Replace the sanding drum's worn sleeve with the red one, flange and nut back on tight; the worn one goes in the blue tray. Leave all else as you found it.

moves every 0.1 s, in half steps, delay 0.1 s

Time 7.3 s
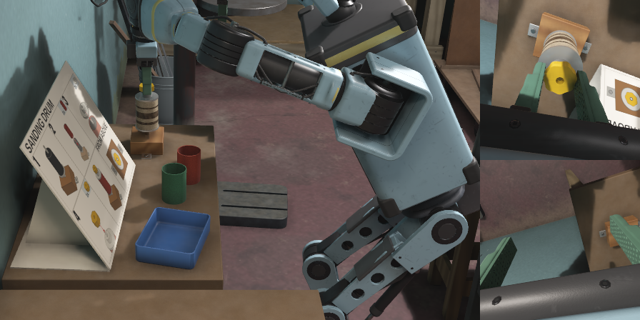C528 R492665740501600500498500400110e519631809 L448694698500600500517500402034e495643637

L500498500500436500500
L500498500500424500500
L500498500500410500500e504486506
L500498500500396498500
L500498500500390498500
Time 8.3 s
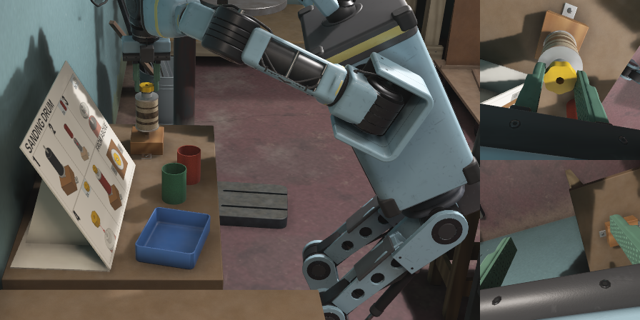C528 R492665740501600500498500400110e519631809 L448694699500600500597500526034e498636639

L500498500500390498500
L500498500500390498500
L500498500500390500500
L500498500500390500500e512480512
L500498500500390500500
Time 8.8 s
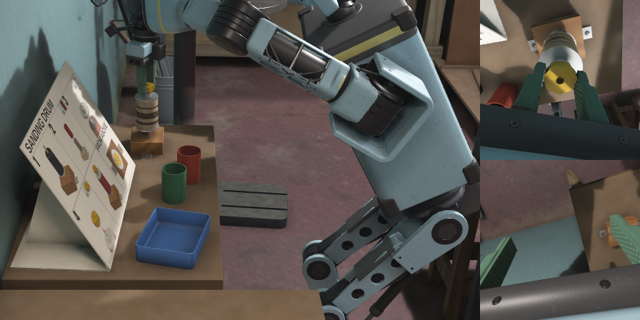C528 R492665740501600500498500400110e519631809 L449694699500600500529500596034e500632642

L498498500500390500500
L498498500500390500500
L498496500500390500500e514480518
L498496500500392500500
L498496500500394500500e506492508
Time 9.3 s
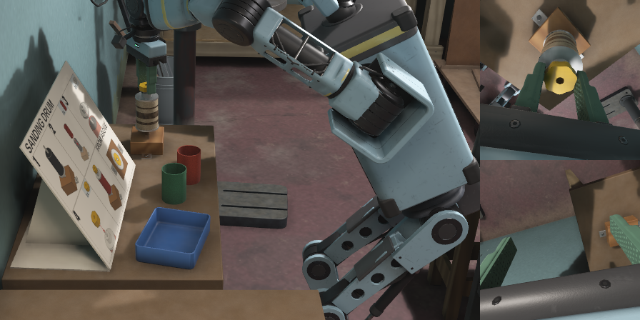C528 R492665740500600500498500400110e519631809 L449694699500600500433500575034e503627646

L498496498500396500500
L498496498500398500500e500500500
L498496500500412500500e494506496
L498496500500432500500e492510492
L498498500500460500500
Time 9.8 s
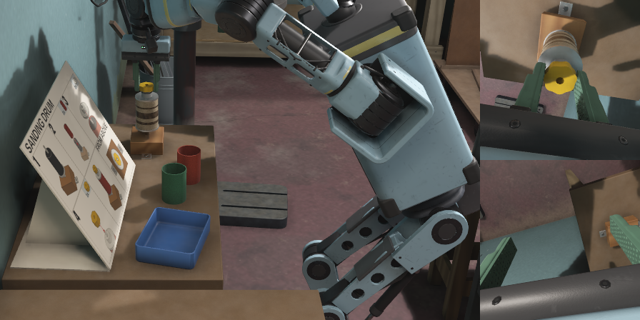C528 R492665740501600500498500400110e519631809 L449694699500600500400500492034e504626646

L498498500500484500500
hold
hold
L498498500500502498512
L500498500500506498500e492512490
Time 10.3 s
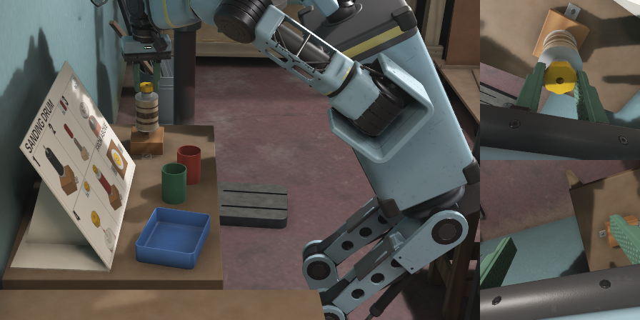C528 R492665740500600500498500400110e519631809 L449694699500600500404500473034e504627646

L500498500500528500500e486518482
L500502498500554500500
L500502500500582500500e482528480
L500500500500602500500
L500500500500610500500
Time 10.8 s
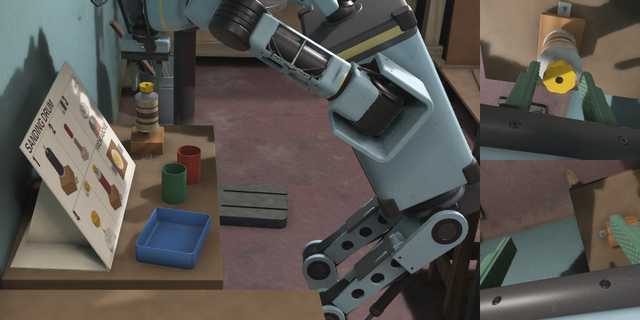C528 R492665740500600500498500400110e519631809 L448693699500600500401500510046e500631642

L500500500500612500500
L502502500500612500500
L500502500500612500500
L500500500500614500500
L500500500502614500500
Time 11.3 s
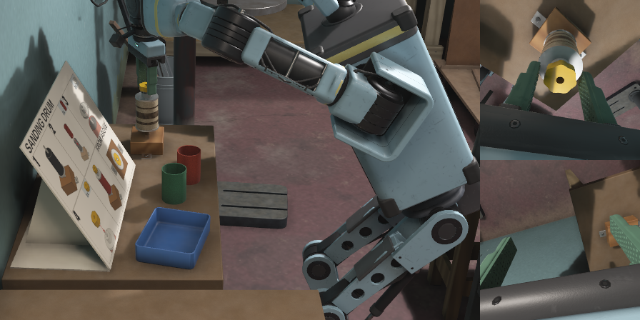C528 R492665740501600500498500400110e519631809 L449694699500600500458500591046e497637639

L500500500500612500500
L500502500500612500500e498510496
L502502500500614500500
L500500500502614500500
L500500500502612500500
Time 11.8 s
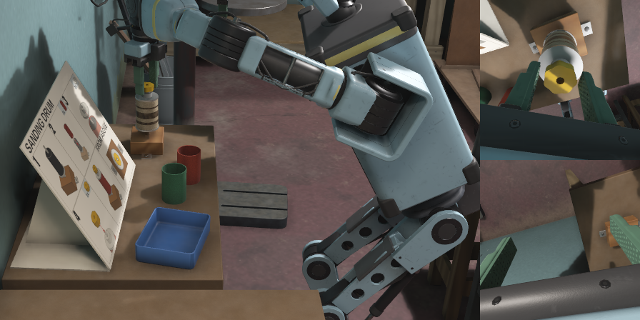C528 R492665740501600500498500400110e519631809 L449694698500600500558500582046e496641638

L500500500500612500500e498508498
L500500500500610500500
L500500500500610500500e498506500
L500502500500610500500
L500500500502612500500
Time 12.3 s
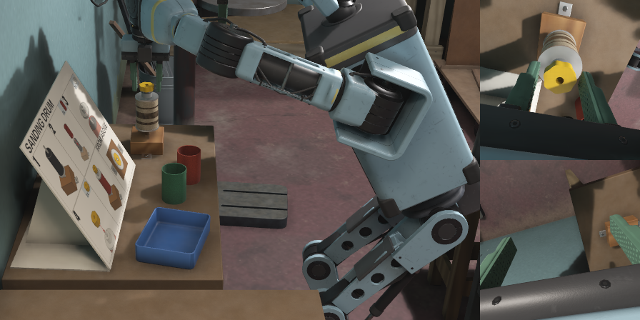C528 R492665740500600500498500400110e519631809 L449694698500600500600500492046e495644637

L500500500502612500500
L500500500500612500500
L500500500500612500500e498506502
L500500500500610500500
L500500500500594500500
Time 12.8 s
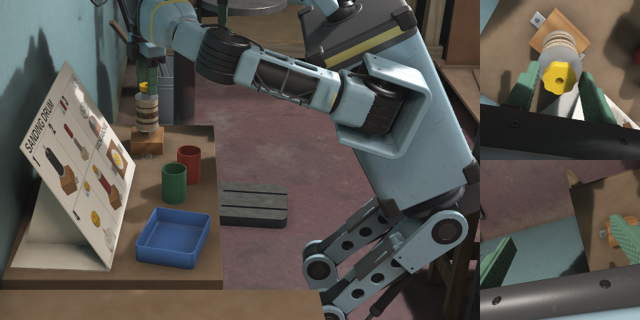C528 R492665740501600500498500400110e519631809 L449694698500600500544500410046e494647637

L502502500500572500460
L500500502500540500460
L500500500500510500462
L500500500500478500500
L500500500500450500500
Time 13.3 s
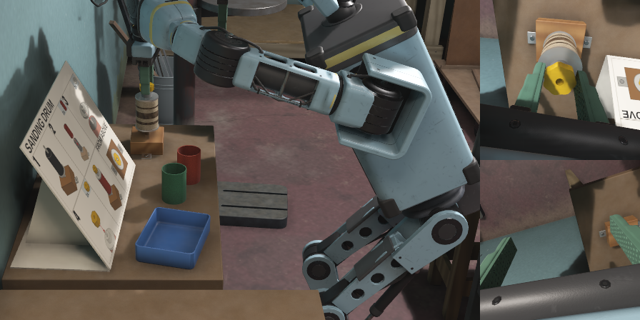C528 R492665740500600500498500400110e519631809 L449694698500600500492500400034e493649636

L500500500500420500500
L500500500500396500500e504486500
L500500500500386500500
L500500500500384500500
L500500498500382500500
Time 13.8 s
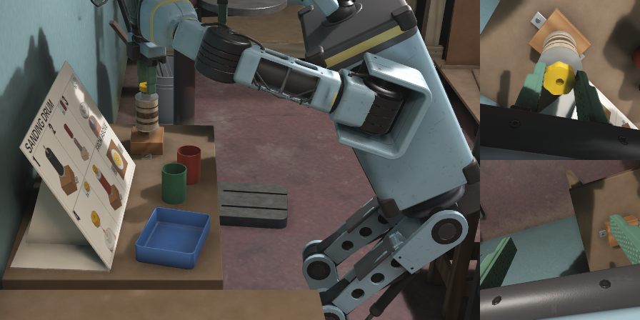C528 R492665740500600500498500400110e519631809 L449694699500600500563500422034e494646636

L500500498498382500500
L500500498498382500500e506484504
L500500498500382500500
L502500498500382498500
L502500498498382498500
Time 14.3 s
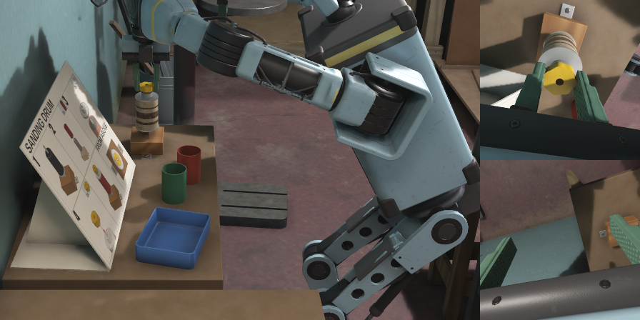C528 R492665740501600500498500400110e519631809 L448694699500600500598500520034e495643637

L502500498498382498500e508482506
L502500498500382498500
L504500498500384498500
L504500498500384498500
L504500500500382498500e510480508
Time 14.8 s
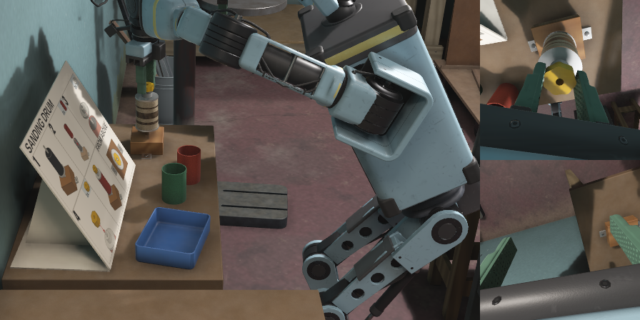C528 R492665740501600500498500400110e519631809 L448694699499600500528500596034e497639638

L504498500500382498500
L504498500500382498500
L504498500500382498500
L502498500500382500500
L502498502500384500500
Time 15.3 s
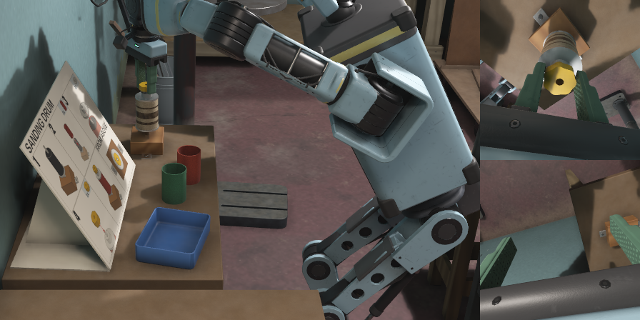C528 R492665740501600500498500400110e519631809 L448694698500600500428500569034e499634640

L502498502500384498500e512478516
L502498502500384498500
L500498502500402498500
L500498502500428498500
L500498502500460500500
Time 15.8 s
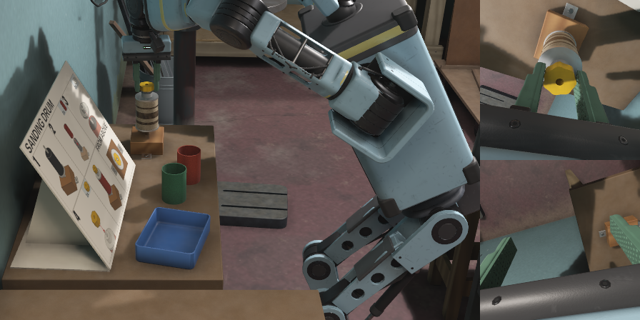C528 R492665740501600500498500400110e519631809 L449694698500600500403500474034e502629643

hold
L500498502500498500500
hold
L500498502500500500512
hold
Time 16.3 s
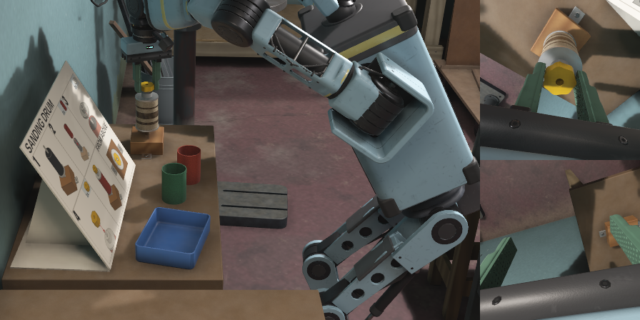C528 R492665740501600500498500400110e519631809 L449694698500600500410500457034e502628644

L500500500500506500500
L500500500500526500500
L500500498500550500500
L498500498500580500500
L498500500500604500500
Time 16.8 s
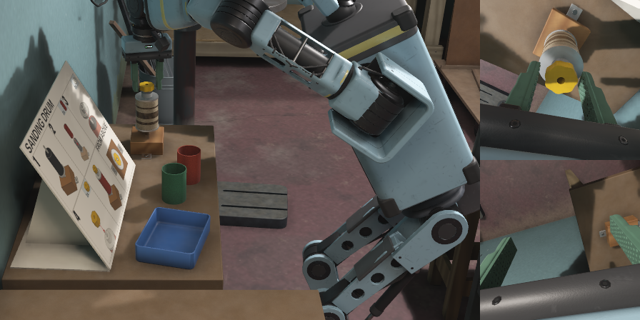C528 R492665740500600500498500400110e519631809 L449693699500600500403500474046e502629643

L500502500500616500500
L502502500500618500500
L502500500500618500500e492514492
L500500500500618500500
L500500500500618500500
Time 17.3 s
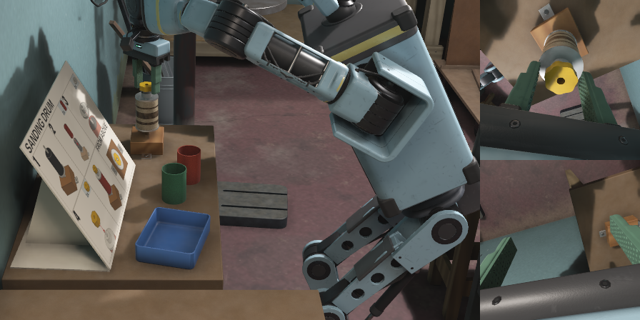C528 R492665740500600500498500400110e519631809 L449693698500600500429500570046e499634640

L500502500500618500500
L500500500500618500500
L500500500502618500500
L500500500502618500500e494512496
L500500500500620500500
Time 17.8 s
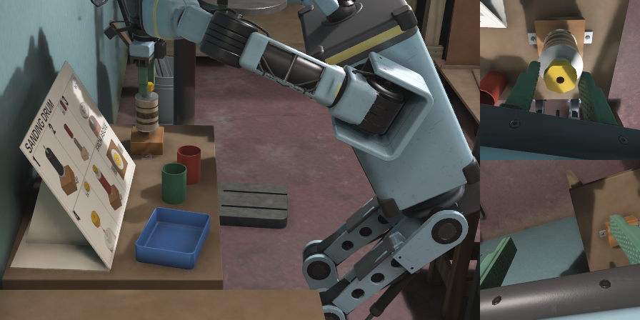C528 R492665740501600500498500400110e519631809 L449693698500600500530500596046e496639638

L500500502500620502500
L500502502502618500500
L500500500500618500500
L500500498500618500500
L500500500500618500500e498508498
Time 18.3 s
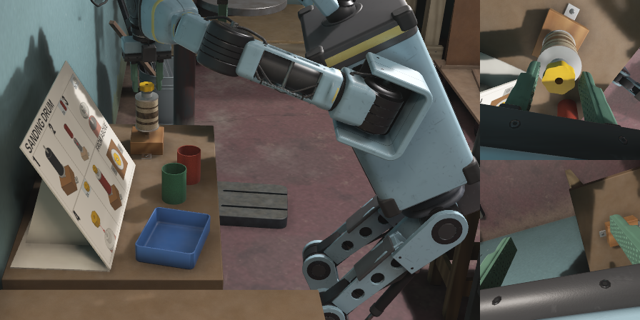C528 R492665740500600500498500400110e519631809 L449694699500600500599500517046e495643637

L500500500500618500500
L500500500500618500500
L500500500502618500500
L500500500502620500500
L500502500500616500500
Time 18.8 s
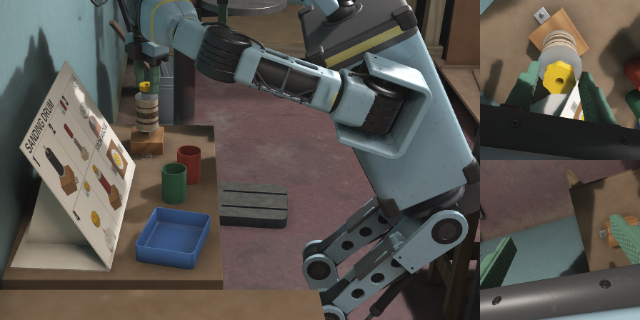C528 R492665740500600500498500400110e519631809 L449693699500600500560500420046e494647636

L500500500500596500500
L500500500500572500460e500498502
L500500500500540500460
L500500500500512500461
L500500500500478500500
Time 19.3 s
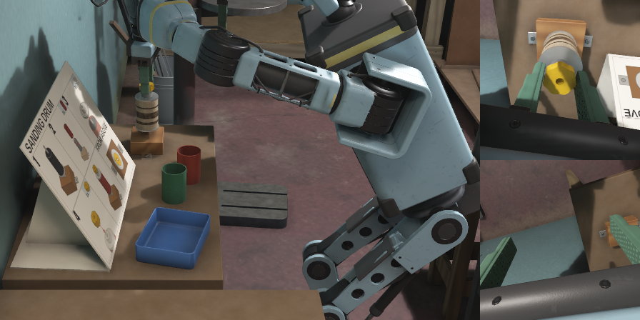C528 R492665740501600500498500400110e519631809 L449693698500600500488500401034e493648636

L500500500500450500500
L500500500498420500500
L500500500498396500500
L500500500498384500500
L500500500498382500500
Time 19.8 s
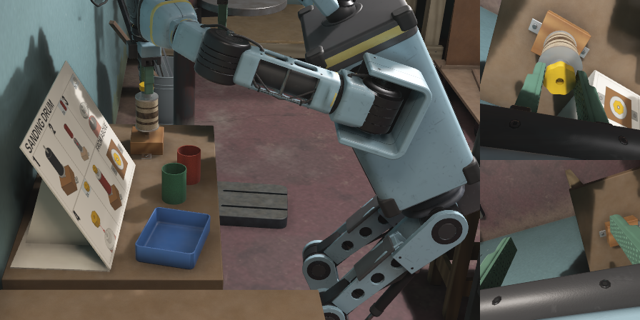C528 R492665740500600500498500400110e519631809 L449693699500600500541500409034e494647636

L500500500498382498500
L500500498498382498500e506482506
L500500498498382498500
L502500498498382498500
L502500498500382500500
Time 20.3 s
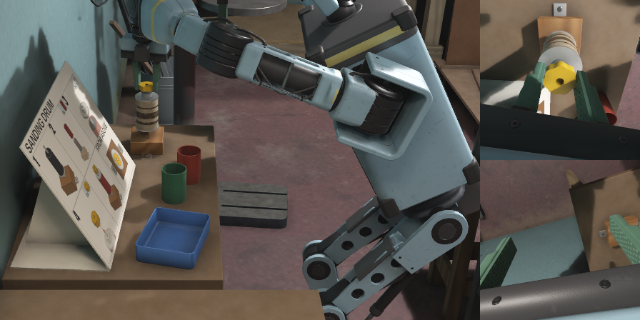C528 R492665740500600500498500400110e519631809 L448693699500600500600500494034e495644637

L502500498500382498500
L502500498500382498500
L502500498498382498500e508482508
L502498500500382498500
L502498500500382498500
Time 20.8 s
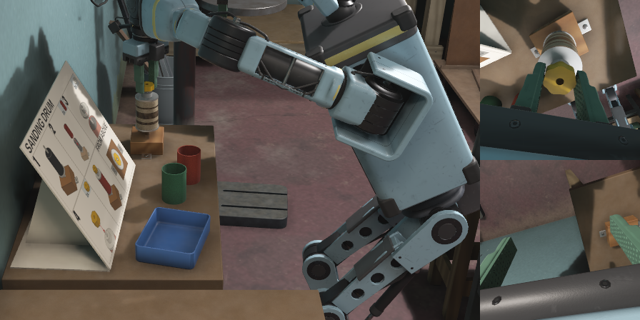C528 R492665740501600500498500400110e519631809 L448693699499600500551500586034e496640638

L502498500500382498500
L502498500500382498500
L502498500500382498500e512478508
L502498500500384500500
L502498500500384500500
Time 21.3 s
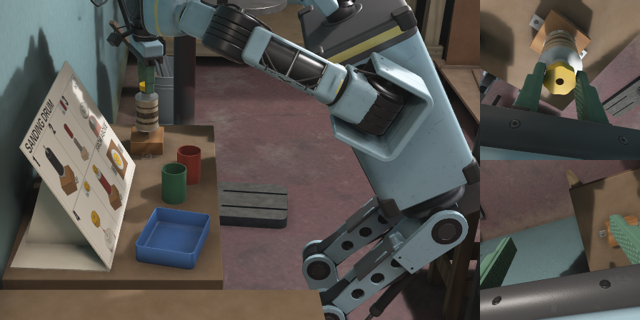C528 R492665740501600500498500400110e519631809 L448693698500600500447500585034e498635640

L502498500500382500500
L502498500500382500500
L502498500500384498500
L500498500500402498500
L500498500500428500500
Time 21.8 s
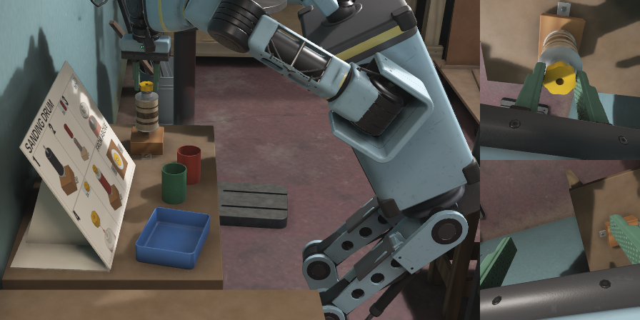C528 R492665740501600500498500400110e519631809 L449693698500600500400500493034e501631642

L500498500500460500500
hold
L500498500500498500500
hold
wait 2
L500498500500500500512
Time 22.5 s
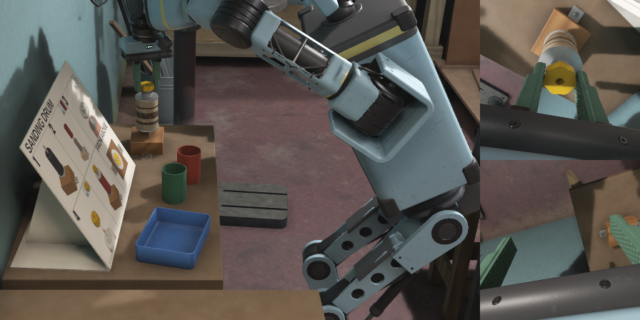C528 R492665740501600500498500400110e519631809 L449693698500600500408500460034e502629643

L500498500500506500500
L500498500500526500500
L500502500500552500500
L500502500500582500500e494510494
L500502500500606500500
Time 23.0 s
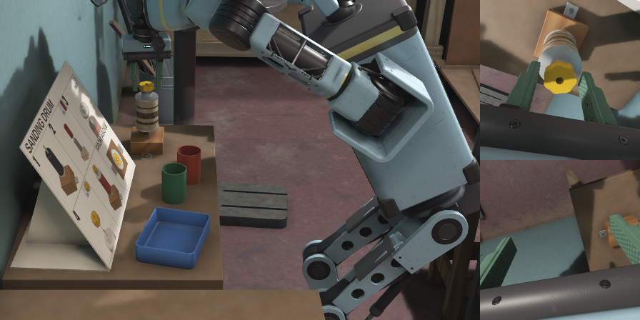C528 R492665740500600500498500400110e519631809 L449693698499600500401499486046e501630642

L502500500500616500500
L500500500500618500500
L500500500500618500500
L500502500500618500500
L500502500500620500500
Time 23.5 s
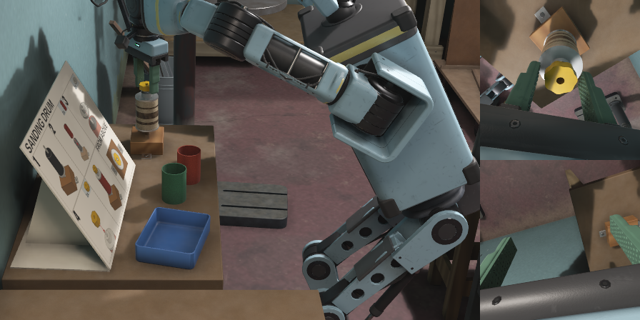C528 R492665740500600500498500400110e519631809 L449693698500600500440500580046e499635640

L500500500500620500500e494512496
L500500500500618500500
L500500500500618500500
L500502500502618500500
L500500500502618500500
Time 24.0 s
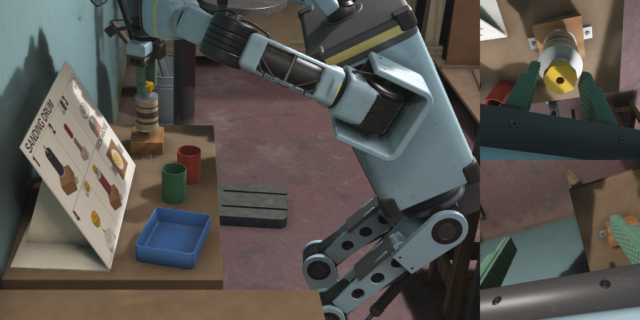C528 R492665740501600500498500400110e519631809 L449693698500600500545500589046e496639638

L502500500500618500500
L500500502500618502500e496508500
L500500500500618500500
L500500500502618500500
L500500500502618500500
